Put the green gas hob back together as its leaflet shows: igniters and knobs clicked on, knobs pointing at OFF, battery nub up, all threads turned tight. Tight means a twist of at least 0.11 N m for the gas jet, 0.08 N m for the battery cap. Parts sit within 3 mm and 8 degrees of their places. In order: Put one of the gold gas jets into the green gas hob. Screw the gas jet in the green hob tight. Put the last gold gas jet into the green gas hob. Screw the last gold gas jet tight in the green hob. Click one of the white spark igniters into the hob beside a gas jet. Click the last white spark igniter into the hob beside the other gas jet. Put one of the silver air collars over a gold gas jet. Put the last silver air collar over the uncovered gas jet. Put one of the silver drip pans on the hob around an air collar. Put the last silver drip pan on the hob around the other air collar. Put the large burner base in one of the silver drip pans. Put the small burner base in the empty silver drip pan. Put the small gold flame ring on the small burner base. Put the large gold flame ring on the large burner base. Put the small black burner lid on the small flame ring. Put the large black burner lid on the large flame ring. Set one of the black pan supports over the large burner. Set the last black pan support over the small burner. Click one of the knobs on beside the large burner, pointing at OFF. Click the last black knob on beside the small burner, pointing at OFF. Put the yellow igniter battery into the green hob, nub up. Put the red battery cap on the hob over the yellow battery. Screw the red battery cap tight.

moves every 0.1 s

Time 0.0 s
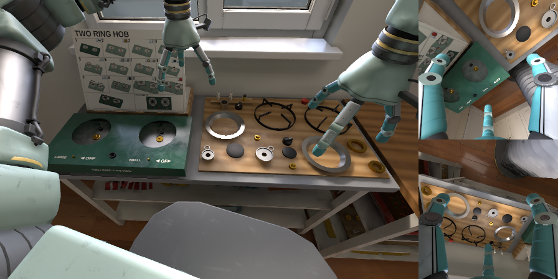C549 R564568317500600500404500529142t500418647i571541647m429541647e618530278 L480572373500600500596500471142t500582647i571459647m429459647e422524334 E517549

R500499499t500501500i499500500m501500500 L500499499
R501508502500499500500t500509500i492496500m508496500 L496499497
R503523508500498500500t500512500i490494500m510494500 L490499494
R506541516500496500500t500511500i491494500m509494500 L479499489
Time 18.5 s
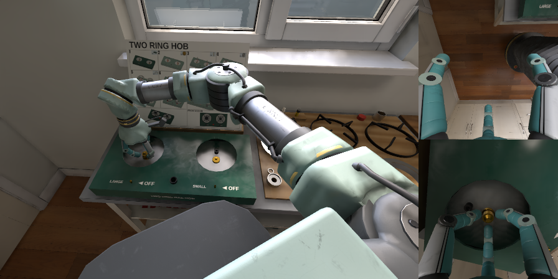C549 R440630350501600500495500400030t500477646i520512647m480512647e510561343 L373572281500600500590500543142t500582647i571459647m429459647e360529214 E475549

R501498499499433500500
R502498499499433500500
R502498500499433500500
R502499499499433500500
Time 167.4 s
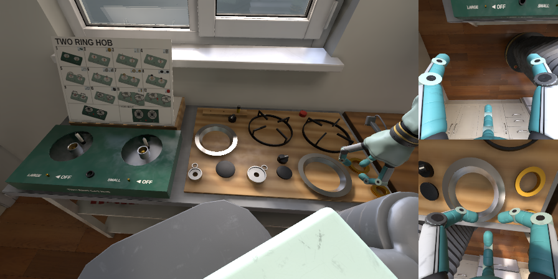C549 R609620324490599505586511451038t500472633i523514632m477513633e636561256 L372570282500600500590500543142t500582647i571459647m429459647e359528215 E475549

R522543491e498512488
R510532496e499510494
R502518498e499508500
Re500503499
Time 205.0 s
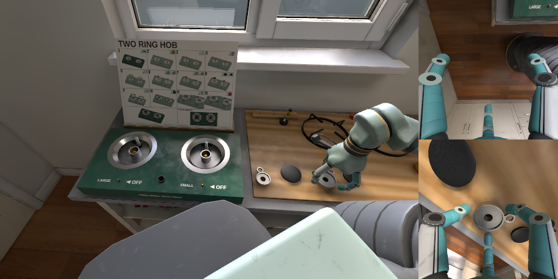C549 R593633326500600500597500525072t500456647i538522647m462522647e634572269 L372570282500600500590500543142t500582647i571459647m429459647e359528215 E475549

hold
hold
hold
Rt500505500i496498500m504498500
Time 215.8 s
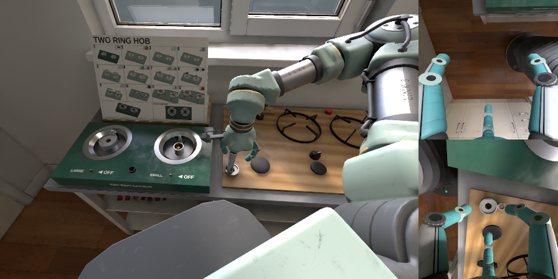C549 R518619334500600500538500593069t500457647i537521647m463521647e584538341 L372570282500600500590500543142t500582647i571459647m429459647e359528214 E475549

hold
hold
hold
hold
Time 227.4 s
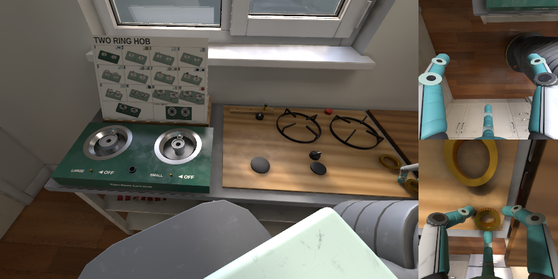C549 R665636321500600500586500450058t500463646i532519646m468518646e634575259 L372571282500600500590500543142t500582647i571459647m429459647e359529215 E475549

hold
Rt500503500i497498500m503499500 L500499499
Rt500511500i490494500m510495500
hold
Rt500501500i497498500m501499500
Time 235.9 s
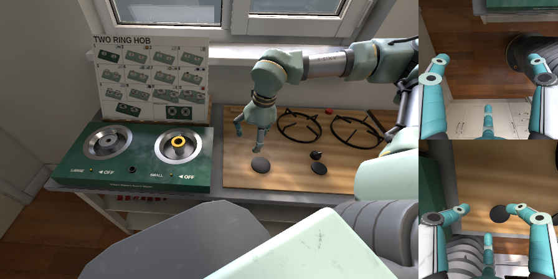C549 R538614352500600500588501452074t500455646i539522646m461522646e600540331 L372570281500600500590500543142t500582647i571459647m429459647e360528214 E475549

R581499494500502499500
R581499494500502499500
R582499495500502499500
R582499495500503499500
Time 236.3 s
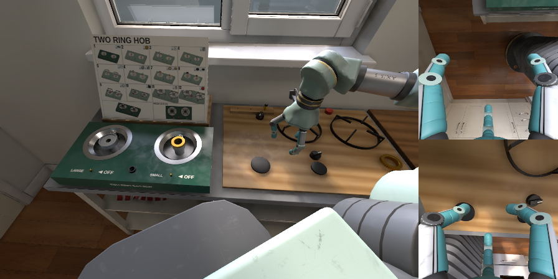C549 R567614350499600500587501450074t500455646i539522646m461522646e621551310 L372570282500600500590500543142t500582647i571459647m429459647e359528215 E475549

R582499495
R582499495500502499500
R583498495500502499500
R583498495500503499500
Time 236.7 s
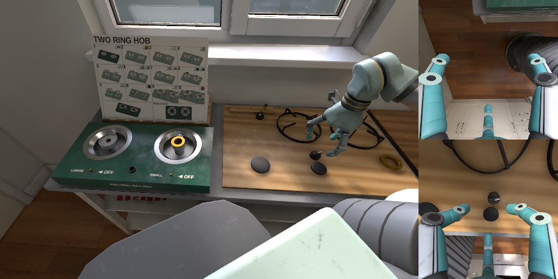C549 R596614348499600500585501448074t500455646i539522646m461522646e631563290 L372570282500600500590500543142t500582647i571459647m429459647e359528215 E475549

R582498495e509507466
R582498496500502499500e506504474
R582498496e504500482
R583499496500502499500e503496488
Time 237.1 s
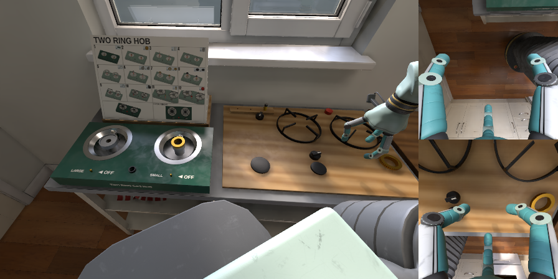C549 R625615347498600500584501446074t500455646i539522646m461522646e634566278 L372571282500600500590500543142t500582647i571459647m429459647e359529215 E475549

R582502496e502492494
R580507496e500495502
R571516496500501498500
R559526497
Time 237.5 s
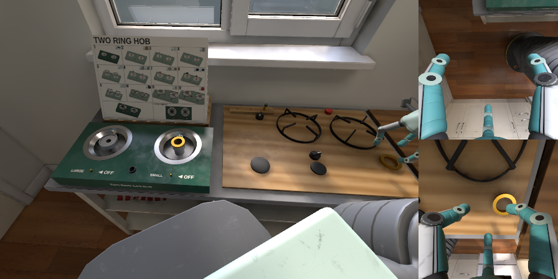C549 R652619345499600500583501444074t500455646i539522646m461522646e634564277 L372571282500600500590500543142t500582647i571459647m429459647e359529215 E475549

R540531499
R523530500
R510519501
R503508500
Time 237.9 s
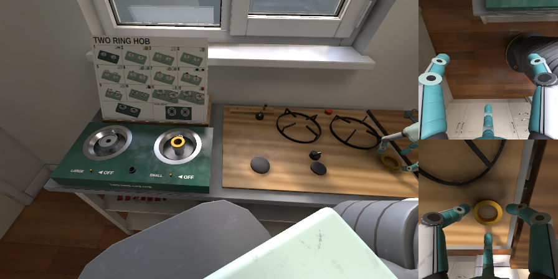C549 R661629345499600499583500444074t500455646i539522646m461522646e633566281 L372571282500600500590500543142t500582647i571459647m429459647e359529215 E475549

hold
hold
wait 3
R499498499
R498497499
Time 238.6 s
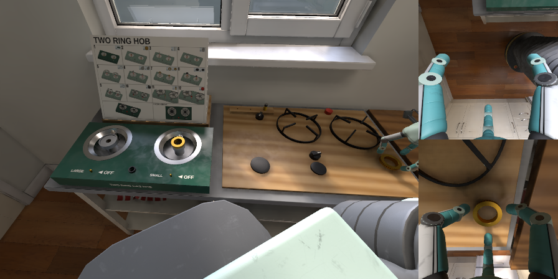C549 R661630345500600500583500444074t500455646i539522646m461522646e633566281 L372571282500600500590500543142t500582647i571459647m429459647e359529215 E475549

hold
hold
hold
R499505498
R499512497e499509500
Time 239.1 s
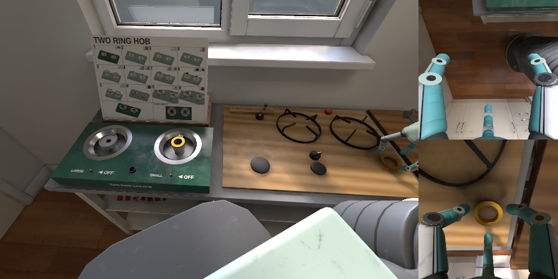C549 R660630345500600500583500444074t500455646i539522646m461522646e633566281 L372571282500600500590500543142t500582647i571459647m429459647e359529215 E475549

R499517496
R500517497
R500511499
hold
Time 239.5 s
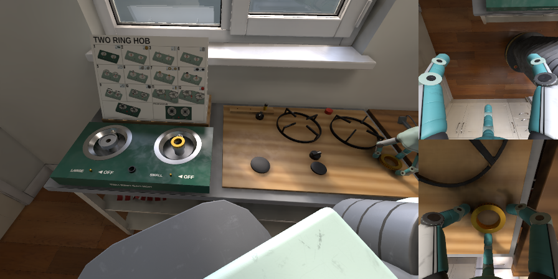C549 R660636345500600500583500444074t500455646i538522646m461522646e633569280 L372570282500600500590500543142t500582647i571459647m429459647e359528215 E475549

hold
Ri502500500
hold
Rt500504500i497498500m503498500
Rt500512500i491494500m510494500
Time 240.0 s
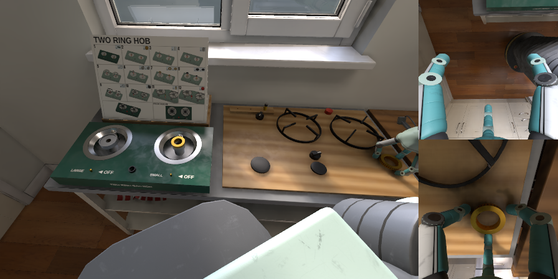C549 R661636345500600500583500444072t500457646i538522646m461522646e633569281 L372570282500600500590500543142t500582647i571459647m429459647e359528215 E475549

hold
Rt500502500i496497500m504498500
Rt500504498i494496498m507496498
Rt500508497i488493496m512493496
R499497499t500509498m513493497
R498481499t500511498i486493497m514492497
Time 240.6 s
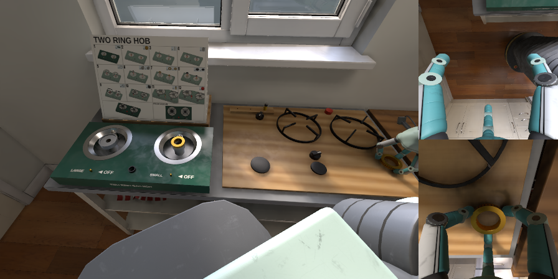C549 R660636345500600500583500444059t500463646i532518646m467519646e633569281 L372570282500600500590500543142t500582647i571459647m429459647e359528215 E475549

R494463499
R477448499e504486489
R457445500i487492496e504487489
R437456500e503493489
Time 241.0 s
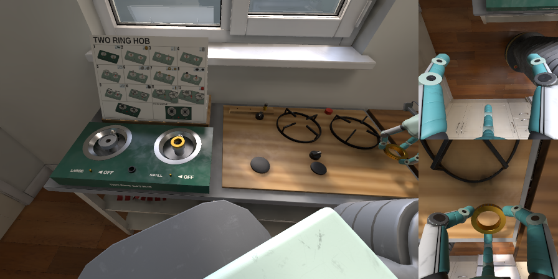C549 R651619345500600500583500444058t500464646i532518646m467519646e634565277 L372570282500600500590500543142t500582647i571459647m429459647e359529215 E475549

R426471501e501498495
R419486501500501501500e499505502
R416493501500501501500e498505508
R415498501e496504517
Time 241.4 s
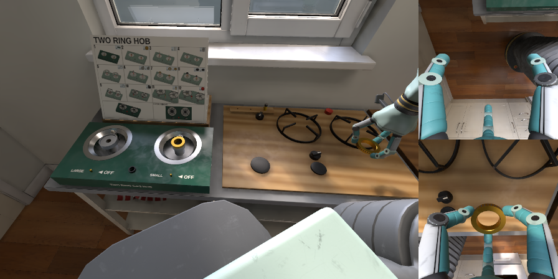C549 R623614345501600501582500443058t500463646i532518646m467519646e634565276 L372570282500600500590500543142t500582647i571459647m429459647e359528215 E475549

R415499500e494502526
R415498501e492499533
R415498501500501501500e489493541
R415498501
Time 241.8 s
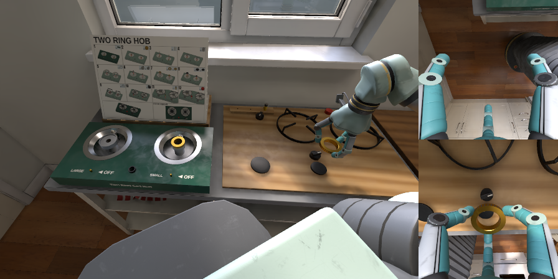C549 R593614346501600500582500443058t500463646i532518646m467519646e632565286 L372570282500600500590500543142t500582647i571459647m429459647e359529215 E475549

R416498501
R416498500
R416498500500501501500
R416498500
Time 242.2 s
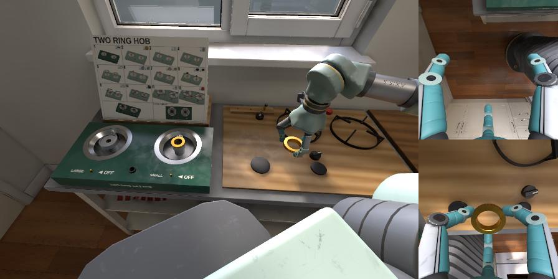C549 R563614347501600500582499442058t500463646i532518646m467519646e624554306 L372571282500600500590500543142t500582647i571459647m429459647e359529215 E475549

R416498501
R415498501
R415498501500501502500
R415499500
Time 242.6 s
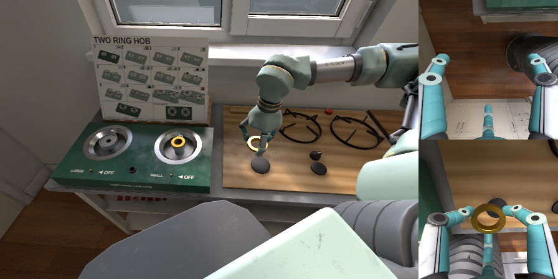C549 R533614347501600500581499442058t500463646i532518646m467519646e603541329 L372571282500600500590500543142t500582647i571459647m429459647e359529214 E475549

R415499500
R415499501500501501500
R415498501
R416498501
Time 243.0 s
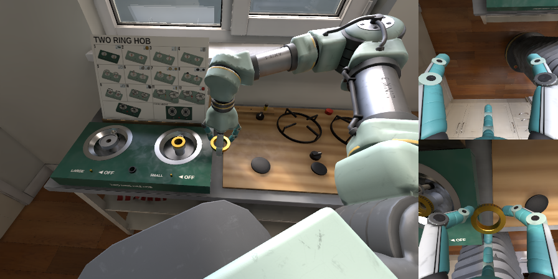C549 R503614348501600500581499441058t500463646i532518646m467519646e575539345 L372571281500600500590500543142t500582647i571459647m429459647e360529214 E475549

R417498501500501501500
R417498501
R418498501
R418498501i486493496m513491496
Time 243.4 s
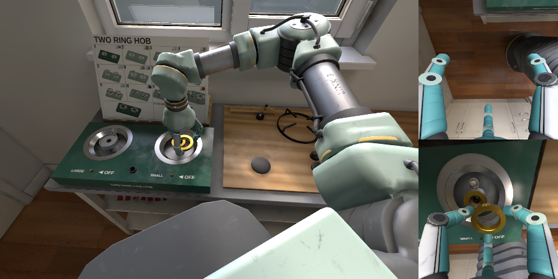C549 R473614348501600500580499440058t500463646i532518646m467519646e545539350 L372571281500600500590500543142t500582647i571459647m429459647e360529214 E475549

R419498501
R424499501
R432498501
R445498501
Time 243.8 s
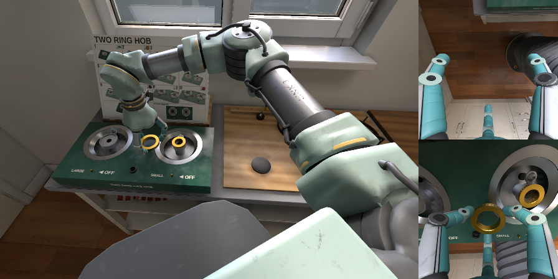C549 R446614348501600499580499440058t500463646i532518646m466518646e518541346 L373571281500600500590500543142t500582647i571459647m429459647e360529214 E475549

R458498501
R476498501
hold
hold
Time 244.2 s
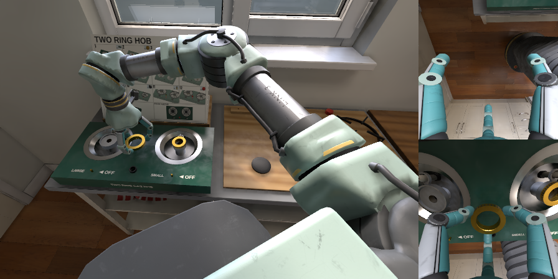C549 R437614349500600500580500440058t500463646i532518646m466518646e507543341 L373571281500600500590500543142t500582647i571459647m429459647e360529214 E475549

R502498500
hold
hold
hold
R502498499
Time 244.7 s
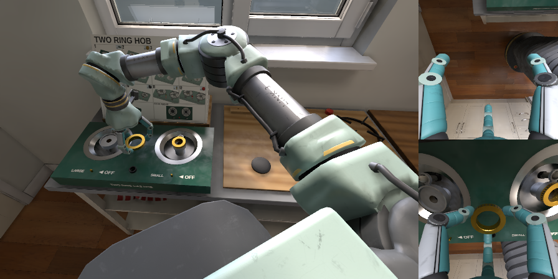C549 R437614349500600500580500440058t500463646i532518646m466518646e507543341 L373571281500600500590500543142t500582647i571459647m429459647e360529214 E475549

R503498499
hold
hold
hold
B501501500
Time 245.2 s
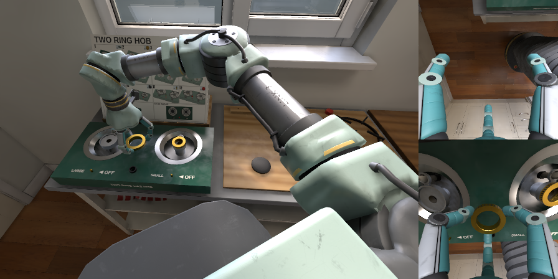C549 R437614349500600500580500440058t500463646i532518646m466518646e507543342 L373571281500600500590500543142t500582647i571459647m429459647e360529214 E475549

B506507500
B516517500
R499500500 B528528500
B536536500
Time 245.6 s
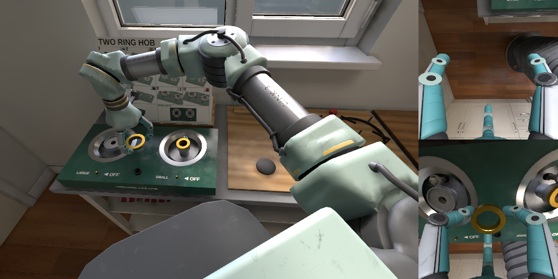C549 R436614349499600500580501441058t500463646i532518646m466518646e504543343 L372570282499600500590500543142t500582647i571459647m429459647e357529216 E475549

Ri487492496m514493496 B538540500
B535537501
B528529501
B517517500
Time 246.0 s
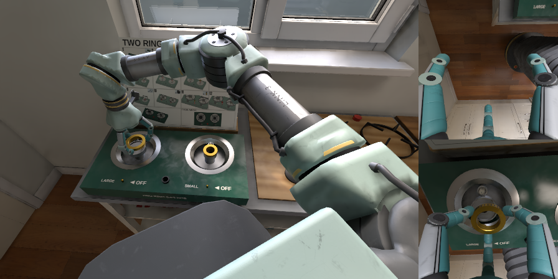C549 R439615348501600500580499440058t500463646i532518646m467519646e510542341 L373572281501600500590499543142t500582647i571459647m429459647e363528213 E475549

hold
hold
hold
hold
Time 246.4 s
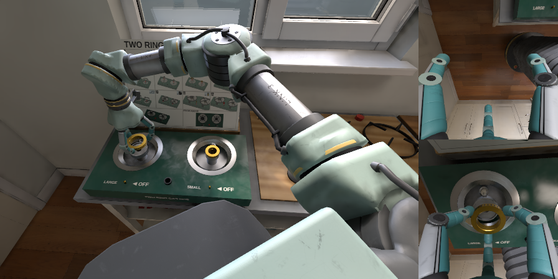C549 R438614349499600500580501440058t500463646i532518646m467519646e507542342 L373570281499600500590500543142t500582647i571459647m429459647e359528214 E475549

hold
hold
hold
hold
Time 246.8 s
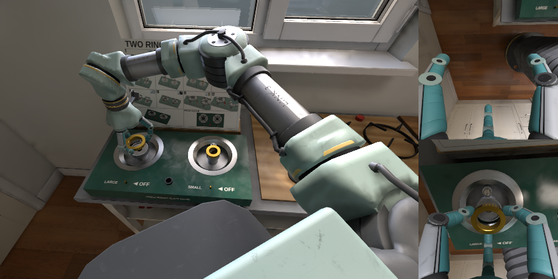C549 R438615349500600500580500440058t500463646i532518646m467519646e508543341 L373571281501600500590500543142t500582647i571459647m429459647e361529214 E475549

hold
hold
hold
hold
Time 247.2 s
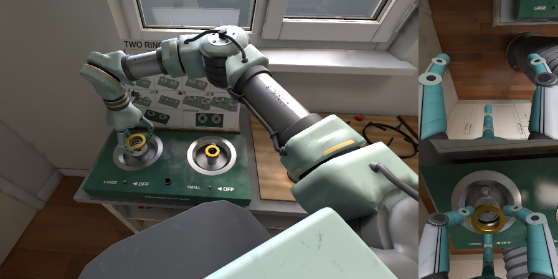C549 R437614349500600500580500440058t500463646i532518646m467519646e507543342 L373571281500600500590500543142t500582647i571459647m429459647e360529214 E475549

hold
L502498499
hold
hold
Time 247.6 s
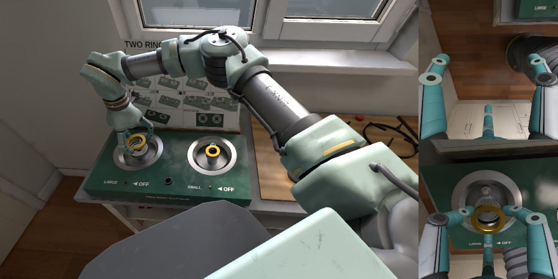C549 R438615349500600500580500440058t500463646i532518646m467519646e507543342 L373571281500600500590500543142t500582647i571459647m429459647e360529214 E475549

hold
R501509500
R500518501m513491496
R500522500
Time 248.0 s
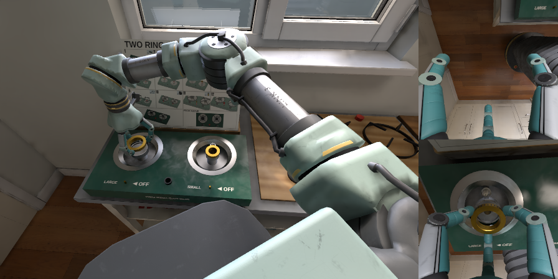C549 R437618349500600500580500440058t500463646i532518646m467519646e507545342 L373571281500600500590500543142t500582647i571459647m429459647e360528214 E475549

R500515500
R501507500
hold
hold
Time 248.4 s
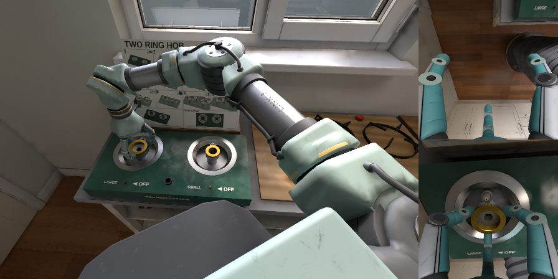C549 R437622349500600500580500441058t500463646i532518646m466518646e506548342 L373571281500600500590500543142t500582647i571459647m429459647e360529214 E475549

R502498499
hold
Rt500508498i490494497m510494497
Rt500503499i496498499m504498499
R502497499t500499500i501500500m499500500
R502496499t500498500i502501500m498501500
R503494499t500497500i503502500m497501500
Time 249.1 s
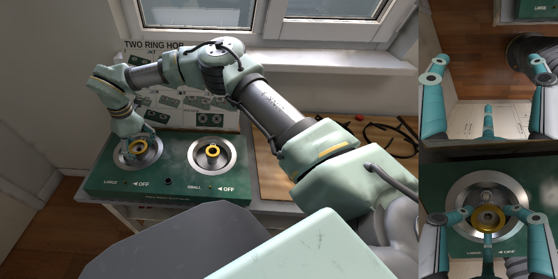C549 R437622349500600500580500440063t500461647i534519646m464519646e506547342 L373571281500600500590500543142t500582647i571459647m429459647e360529214 E475549

R508484499t500496500i503502500m497502500
R517475498t500496500i503502500
R539475495t500497500i503502500m499502500
R561484492
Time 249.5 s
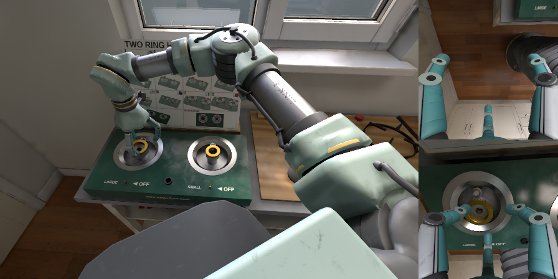C549 R446615348500600500580500440070t500457646i537521646m462521646e513542344 L373571281500600500590500543142t500582647i571459647m429459647e361529214 E475549

R578493491499500500500
R583497491
R583499490
R582499490
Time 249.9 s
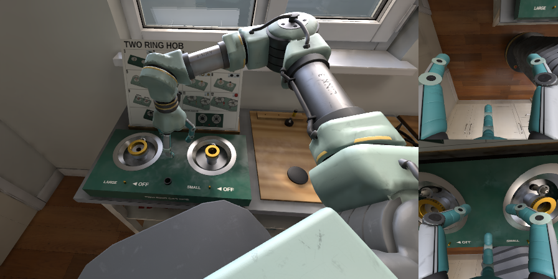C549 R474614345499600500580501440071t500456646i538522646m462522646e539539349 L373570281500600500590500543142t500582647i571459647m429459647e360529214 E475549

R581500490
R582499490
R582500490
R582500490500499499500
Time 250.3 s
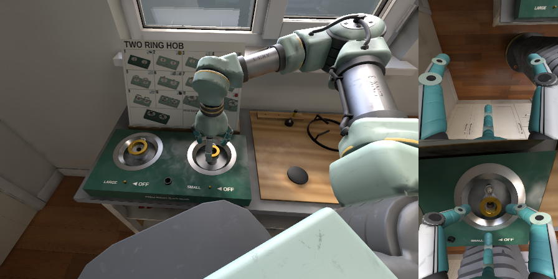C549 R503614342499600500580501440071t500456646i538522646m462522646e568539347 L372571281500600500590500543142t500582647i571459647m429459647e360529214 E475549

R582499491
R582499490
R581499490
R580499490
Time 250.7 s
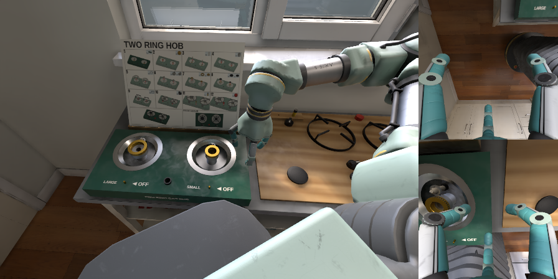C549 R532614339499600500581501441071t500456646i538522646m462522646e598541334 L372571281500600500590500543142t500582647i571459647m429459647e359529214 E475549

R580499491
R581499491
R581499490
R581499490
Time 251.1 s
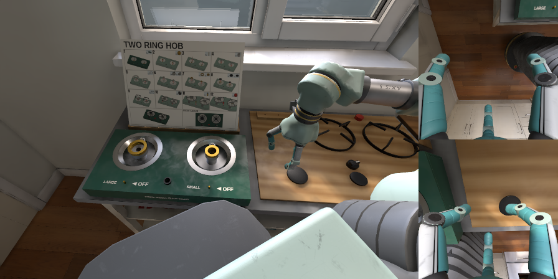C549 R560614336499600500581501441071t500456646i538522646m462522646e622552309 L372570282500600500590500543142t500582647i571459647m429459647e359529214 E475549

R580499490500499499500
R581499491e525535429
R581499491e518524434
R581500491e512515441
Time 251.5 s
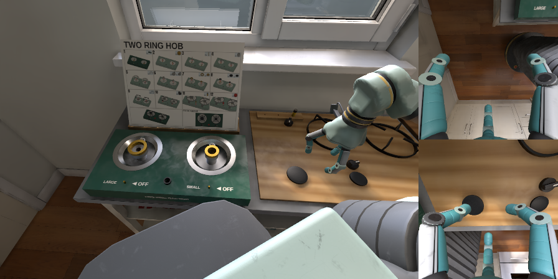C549 R589614333499600500581501442071t500456646i538522646m462522646e633566282 L372571282500600500590500543142t500582647i571459647m429459647e359529215 E475549

R581504491e509505446
R579509491e505500456
R571519492e502503466
R558527494
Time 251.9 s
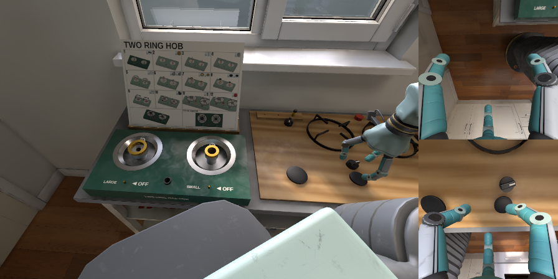C549 R616619330499600500581501442071t500456646i538522646m462522646e635568264 L372571282500600500590500543142t500582647i571459647m429459647e359529215 E475549

R539533497
R522531498
R509521499
hold
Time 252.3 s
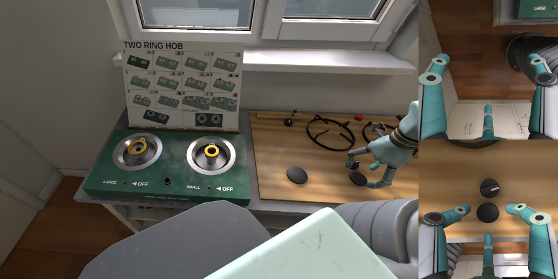C549 R624629329500600499581500442071t500456646i538522646m462522646e635571260 L372571282500600500590500543142t500582647i571459647m429459647e359529215 E475549

hold
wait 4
R499499499
hold
hold
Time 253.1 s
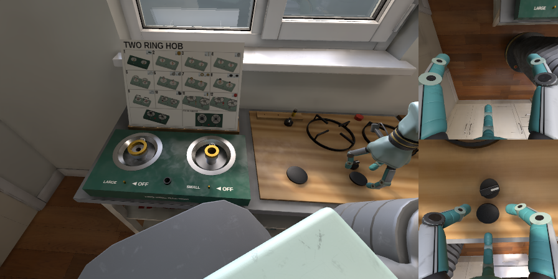C549 R624630329500600500581500442071t500456646i538522646m462522646e635571260 L372571282500600500590500543142t500582647i571459647m429459647e359529215 E475549

hold
R499507497t500504500i496498500m503498500
R499515496t500503500e498511497
R499518495t500507499i492495499m508495499
